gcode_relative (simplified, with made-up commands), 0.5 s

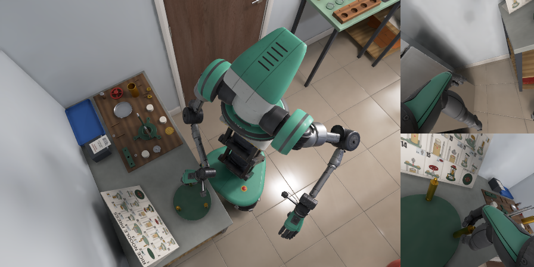R 391 -79 83, 0 -1 -100, 60 -80 0, 16, tips 13 31 124, 23 62 125, 6 63 125, -10 43 56, -22 42 51. L 234 442 119, -1 0 -100, -98 -17 1, 96, tips 15 12 123, 21 -106 124, 4 -106 125, -13 -107 122, -28 -104 102. Base. Camera 558 248 1609, -26 -29 -92, -65 76 -5

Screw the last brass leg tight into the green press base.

T1 G91 G1 X-0.1 Y-0.3 Z-0.2 A0.4 B0.6 C57.8 S20.4
T1 M100 (thumb) -0.1 -2.0 -0.4
T1 M100 (index) 0.0 0.9 0.0
T1 M100 (middle) 0.0 1.9 0.1
